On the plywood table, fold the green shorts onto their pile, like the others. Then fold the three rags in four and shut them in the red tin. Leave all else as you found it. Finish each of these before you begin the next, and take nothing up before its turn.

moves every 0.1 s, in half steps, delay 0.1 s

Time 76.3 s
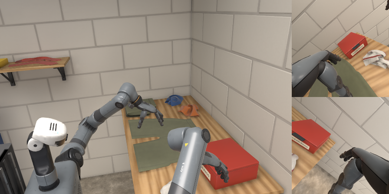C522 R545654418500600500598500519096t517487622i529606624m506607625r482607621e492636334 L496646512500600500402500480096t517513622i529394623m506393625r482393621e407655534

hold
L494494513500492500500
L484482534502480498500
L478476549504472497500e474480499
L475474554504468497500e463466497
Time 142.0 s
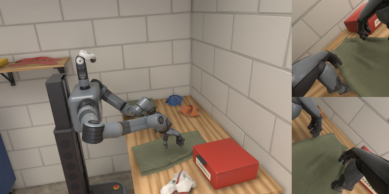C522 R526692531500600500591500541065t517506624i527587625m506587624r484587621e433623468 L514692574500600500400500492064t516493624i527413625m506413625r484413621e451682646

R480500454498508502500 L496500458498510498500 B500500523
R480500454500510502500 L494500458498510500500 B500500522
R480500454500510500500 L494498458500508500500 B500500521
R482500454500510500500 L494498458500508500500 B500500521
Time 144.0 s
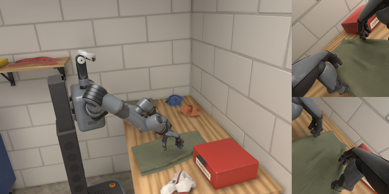C522 R524692526500600500592500539065t517506624i527587625m506587624r484587621e436591487 L514692570500600500400500496064t516493624i527413625m506413625r484413621e443675641

R497500490 L497500492
R497500494500502500500 L499500494500502498500
R497500494 L499500494
R497500496500502500500
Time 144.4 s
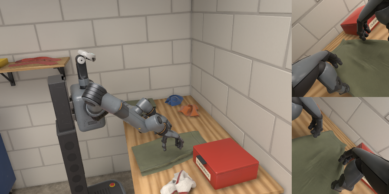C522 R523692525500600500592500538065t517506624i527587625m506587624r484587621e435591488 L514692569500600500400500496064t516493624i527413625m506413625r484413621e442675641

hold
R500500500 L500498500
hold
hold
R500502500 L500502500
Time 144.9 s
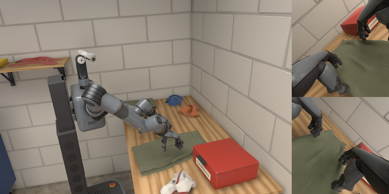C522 R523692525500600500593500537065t517506624i527587625m506587624r484587621e435591487 L514692569500600500400500496064t516493624i527413625m506413625r484413621e443675640

R500512500 L498512500e503496510
R498524500500502500500 L498526500500498500500e509490519
R498530502 L500530500e511488521
R498532502500502500500 L500532500500498500500e511486519
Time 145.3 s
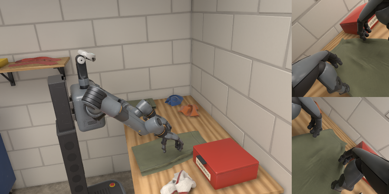C522 R523697525500600500593500537065t517506624i527587625m506587624r484587621e436595484 L514697569501600500400501495064t516493624i527413625m506413625r484413621e444673643

R498532502500502500500 L498532500500498502500e509486519
R498530502500502500500 L498530500500498502500e510484517
R500530500500504500500 L498532500500498500500e510484517
R500528500 L498528500500498500500e508484513
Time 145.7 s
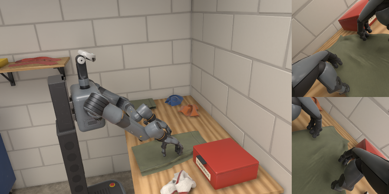C522 R523703525500600500594500535065t517506624i527587625m506587624r484587621e438601481 L513703569500600500400500494064t516493624i527413625m506413625r484413621e446670647

R498518502 L500518500e505490507
Le503496504
L498500500m500501500r500502500
Lt501495500i500503500m500502500r501506500
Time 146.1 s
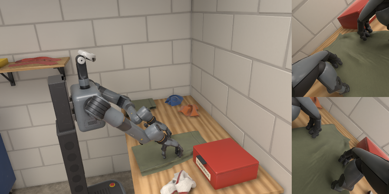C522 R523706526500600500594500534065t517506624i527587625m506587624r484587621e439603481 L513706569500600500400500493064t516493624i527413625m506413625r484413621e447669648

Lt501489500i500506500m500504500
Lt501487499i499508499m500505499
R500502500 L500502500t500493499r500504500
R500506500 L500506500t500509500i501494500m500496500r499494500e503494504
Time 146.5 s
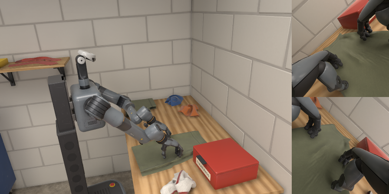C522 R523706526500600500594500534065t517506624i527587625m506587624r484587621e439603481 L513706569500600500400500493046t517482623i526421624m506418624r484419621e447669648

R500510500 L500510500e505488505
Le504490503
Li500498500r500498500
hold
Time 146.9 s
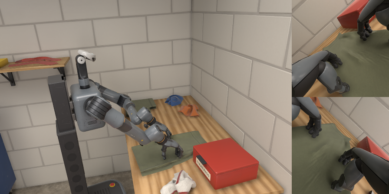C522 R523707525500600500594500534065t517506624i527587625m506587624r484587621e440604480 L513707569500600500400500493063t517493624i527413625m506413624r484413621e448667649

Rt500504500i500497500m500496500r500497500 Lt500496499i500504500m500504500r500504500
Rt500505500i500496500m500495500r500495500 Li500505500m500505500r500505500
Rm500495500 L500500500t500496500i500505500m500505500
Rt500504500i500496500m500495500r500495500 Lt500495500i500505500m500505500r500505500
Rt500504500i500496500m500495500r500495500 Li500505500m500505500r500505500
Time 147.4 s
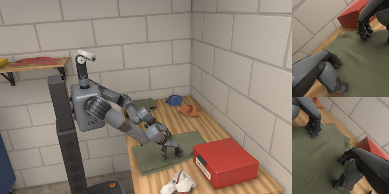C522 R523707526500600500594500534056t517511624i527583625m506583624r484583621e440604480 L513707569500600500400500493054t517489623i527418625m506418624r484417621e448667649

Rt500504500i500496500m500495500r500495500 Lt500496500i500505500m500505500r500505500
Rt500504500i500495500m500495500r500495500 Lt499496500i500505500m500505500r500505500
Rt500504500i500495500m500495500r500495500 Lt499496500i500505500m500505500r500505500
Rt500504500i499494500m500495500r500495500 Lt500496500i500505500m500505500r500505500
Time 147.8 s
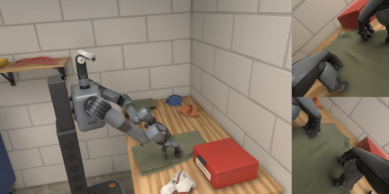C522 R523707525500600500594500534046t517515624i526578625m506576624r485577621e440604480 L513707569500600500400500493043t517484624i526424625m506424625r485424621e448667649

Rt500504500i499494500m500495500r500495500 Lt500496500i500505500m500505500r500505500
Rt500504500i499494500m500495500r500494500 Lt500496500i500505500m500505500r500505500
Rt500504500i499494500m500495500r501494500 Lt500496500i500505500m500505500r500505500
Rt500505500i499493500m500495500r501494500 Lt500496500i500505500m500505500r500505500
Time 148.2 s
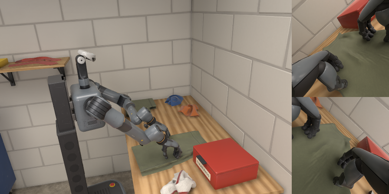C522 R523707525500600500594500534034t517520624i526571625m506570624r485570621e440604480 L513707569500600500400500493033t517479624i526430625m506430625r485430621e448667649

Rt500505500i499493500m500495500r501494500 Lt500496500i500505500m500505500r500505500
Rt500505500i499493500m500495500r501494500 Lt500496500i500505500m500505500r500505500
Rt500505500i499493499m500495500r501494500 Lt500495500i500505500m500505500r500505500
Rt500505500i499493499m500495500r501494500 Lt500495500i500505500m500505500r500505500
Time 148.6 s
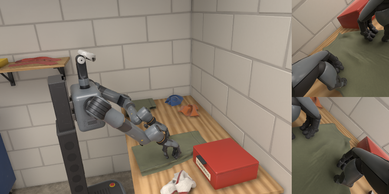C522 R523707525500600500594500534022t517525624i525562625m506564624r486563621e440604480 L513707569500600500400500493022t517475624i525436625m506436625r486436621e448667649

Rt500505500i499494500m500495500r501494500 Lt500495500i500505500m500505500r500505500
Rt500505500i500495500m500495500r501494499 Lt500495500i499505500m500505500r500505500
Rt500506500i500495500m500495500r501494499 Lt500495500i499506500m500505500r500505500
Rt500506500i499494500m500495500r501494500 Lt500495500i499506500m500505500r500505500
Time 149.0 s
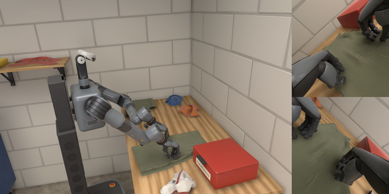C522 R523707525500600500594500534009t517531624i524555625m506558625r487556621e440604480 L513707569500600500400500493010t517469624i524442625m506442625r486442621e448667649

Rt500506500i500495500m500495500 Lt500495500i499506500m500505500r500505500
Rt500506500i499494499m500495500r500495500 Lt500495500i499506499m500505500r500506500
Rt500506500m500495500 Lt500495500i499506499m500505500r501506500
Rt500506500m500495500 Lt500495500m500505500r500506500
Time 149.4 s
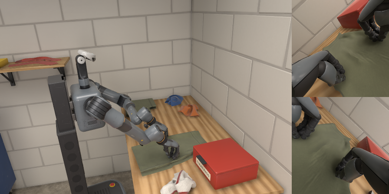C522 R523707525500600500594500534000t517537624i524550625m506552625r487549621e440604480 L513707569500600500400500493000t517463624i524449625m506448625r487448621e448667649

Rt500507499 Lt500494500
Rt501508498i500498499m500499499 Lt500493499
Rt503521492i499488495m500494497 Lt500492499
Rt505534483i498480490m500490494 Lt501487496i499507498m500504498
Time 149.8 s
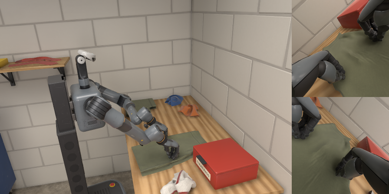C522 R523707525500600500594500534000t516540624i524551625m506549625r487548621e440604480 L513707569500600500400500493000t516461625i524450625m506451625r487453621e448667649

Rt507541476i498474487m500487493 Lt504472488i499516493m500509495
Rt507539477i498475487 Lt507460477i498525487m500513492
Lt507459476i498525487m500513492
hold
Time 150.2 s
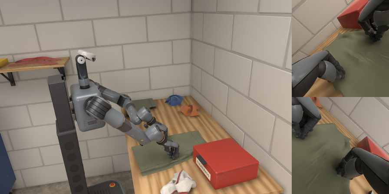C522 R523707525500600500594500534000t515544623i524549625m506549625r487548621e440604480 L513707569500600500400500493000t515457623i524452624m506452625r487453621e448667649

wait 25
R500498500t507533481i498480490m500490494r500502501 L500498500t508466481i498519490m500510493r500497500
R500496502t504509495i500502500m500508499r499516503 L498496502500500502500t504490494i500500499m500491501r499489501e507488505
Rt502477502i502525502m500530503r497532501 Lt502523502i502475502m500476501r497470502e507486505
Rt500464502i503534500m500535501r497534499 Lt500537501i503465501m500469500r497462500
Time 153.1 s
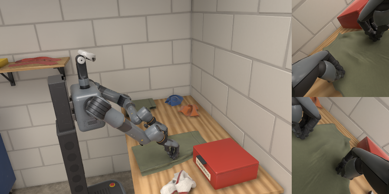C522 R523707526500600500594500534000t516545622i524553626m506553624r487557623e439604480 L513707569499600501400499493000t515455622i524447625m506446625r487446622e448665649

Rt501465502m500526499 L500498498t500535502i503466500m500476499r497473499
Rt500477499i502518498m500514497 Lt501522499i502482498m500484498r499487498
Rr500504499 Lt501509499m500491499r500496499
hold
